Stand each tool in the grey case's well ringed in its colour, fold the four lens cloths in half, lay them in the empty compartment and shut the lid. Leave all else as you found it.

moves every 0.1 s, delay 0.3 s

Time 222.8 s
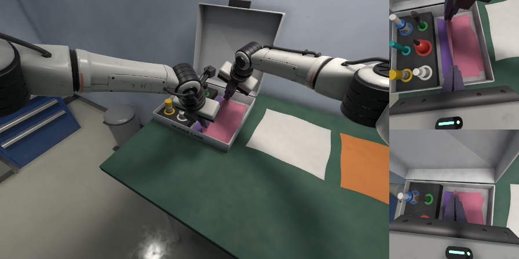C546 R538613404495587549581532451002e576541305 L513613362524589540586500449002e439527295 E495546

R494503503501500501500 L494504503
R497503502 L496502502
R498502502 L498501501
L499500501
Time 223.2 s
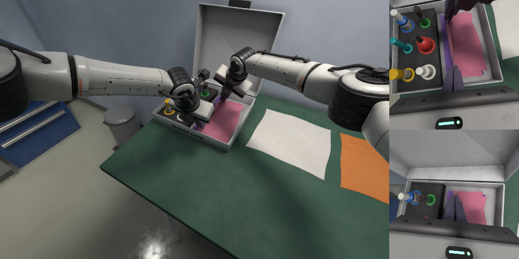C546 R535615406494586551581534452002e572544306 L509615364524589540586500449002e437529295 E495546

hold
hold
hold
R500500500500500500520 L500500500500500499520
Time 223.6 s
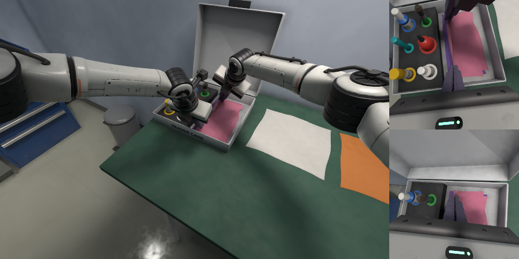C546 R534616407494586551581535452002e571545306 L508616365523589540586500449002e437529295 E495546

hold
hold
hold
R500500500
hold
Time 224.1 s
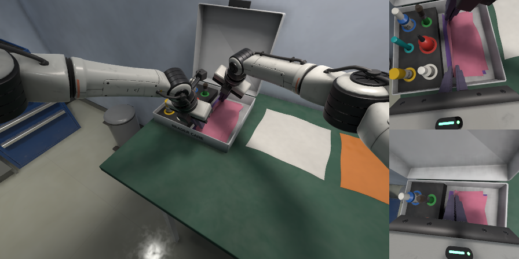C546 R534616407494586551581534452003e571545306 L508616365524588540586499449021e436530295 E495546

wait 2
R500498500 L500498500
R500495500 L500495500
R500491500499500500500 L499491500
R499487500 L499487500e499489498
R498483500499500499500 L499483500
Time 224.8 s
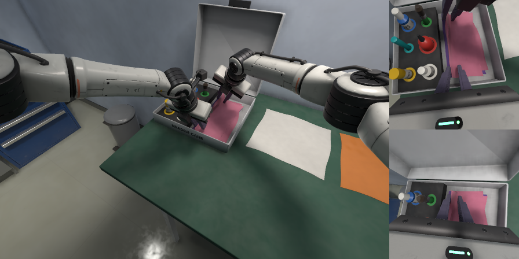C546 R534616407494586551581535452022e571545306 L508616365524588540586499449022e436529295 E495546

R499481499 L500481499
R499481500499500499500 L499481499
R500482499 L499481500
R502483495498499500500 L499483498500502501500
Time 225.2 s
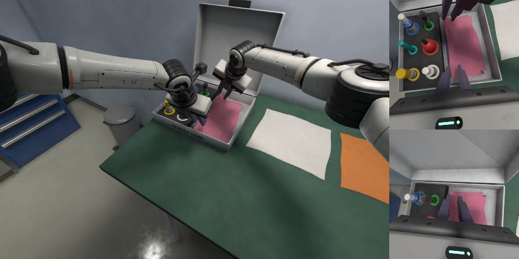C546 R534610407494586550581533452022e570542306 L508610365524588540586499449022e435525295 E495546

R507486490496499499515 L500485496500504501504
R512491480495500499500e521487497 L500488493500507500500
R518496470493500499530e532485494 L500492490500510500509
R524501462492499499500 L501494487500512500500
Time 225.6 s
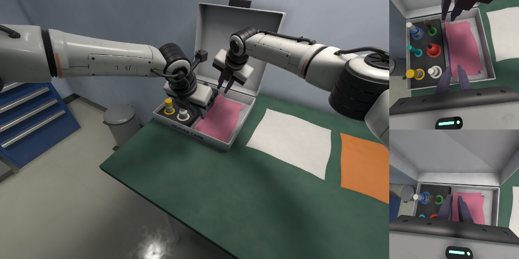C546 R534602406495587549581532451022e571538306 L508602364524589540585500448022e434521294 E495546

R526503458491499499540 L501496485499514501514
R528504456490499499500 L500497485499515501500
R527504455489499499514 L500498484499515500505
R527504455489499499500 L500497484499514500500
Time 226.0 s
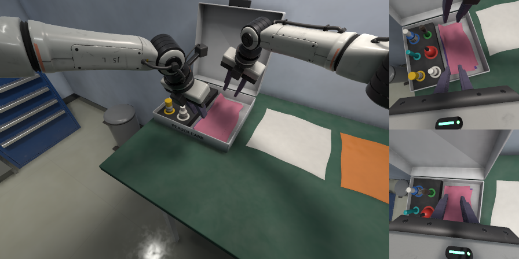C546 R541599394496591540582526450049e584532303 L508597360529589536577500437032e429520293 E495546

R528504455489500499515e531495482 L500497483499514501504
R528504455490500499500e530496481 L501497484500515501500
R528503455490499499516e528499481 L500497484500515500505
R528504455489499499500e526499480 L500497484499515500500
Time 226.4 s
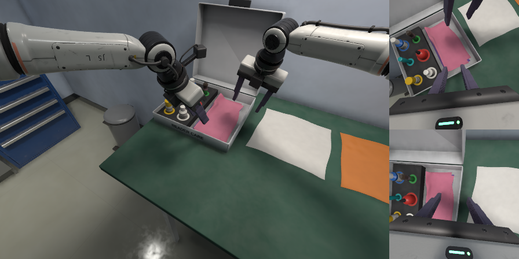C546 R553601374497596527583517448082e600531296 L508596353536589528561500421041e424521292 E495546

R527504455489499499514 L500497484499514501505
R525505459490499499500 L500498485499513501500
R522508464492500499500 L500498488499511500500
R517513473494500499500 L500498492499508500500
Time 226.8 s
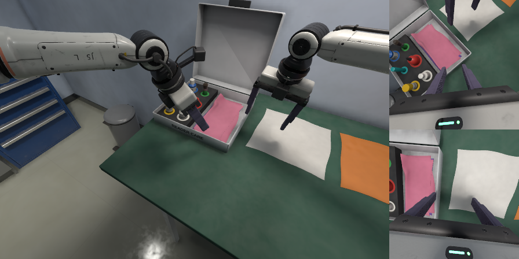C546 R565602355498599513584509446113e613530288 L508595346540590519542500409050e419523291 E495546

R513517481496500499500 L500499495500505500500
R509519488498500500500 L500500497
R506521492
R505521494
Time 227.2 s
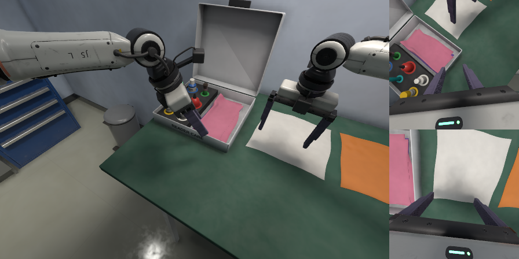C546 R574606339499600502584502446127e621532280 L508594341542590511526500404055e418525291 E495546

R503518495
R502512496
R502507498
R501503499
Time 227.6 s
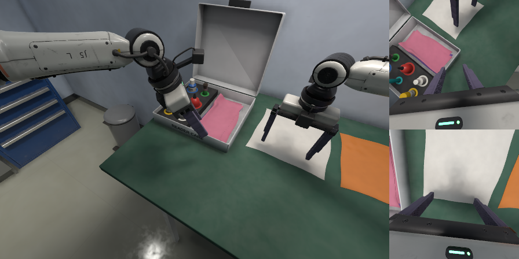C546 R577615335499600500584501446127e624535277 L508594340542590511525500403055e417525291 E495546

Re499497501
R500500500
hold
R500501500
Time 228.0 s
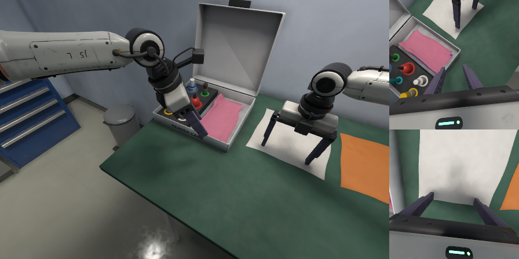C546 R578619334499600500584501446127e624536276 L508594340542590511525500403055e417525291 E495546

R500505500
R500510500
R500509500
R500504500
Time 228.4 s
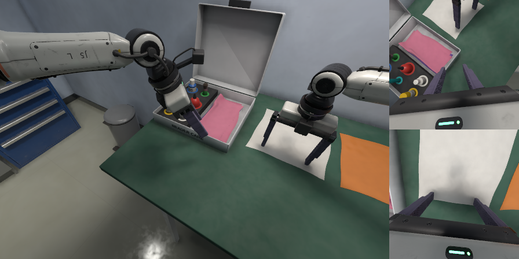C546 R578619334499600500584501446127e624536276 L508594340542590511525500403055e417525291 E495546

R500502500
R500502500
R500502500
hold
